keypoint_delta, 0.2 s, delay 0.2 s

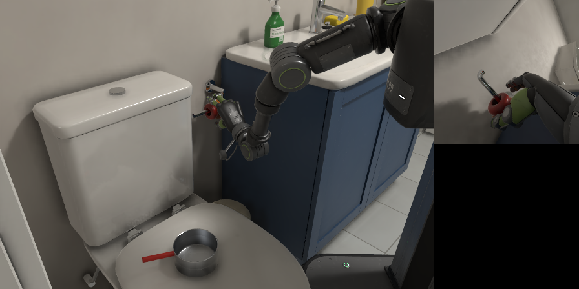R -14 502 1084, -47 30 83, -21 -95 23, 76, tips 16 4 114, 26 96 111, 7 96 114, -12 46 63, -26 44 58. Camera 674, -1 50 86, 100 1 0

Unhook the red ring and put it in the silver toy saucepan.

R492505515501505498498497501t500500500i500500500m500500500r500500500l500500500
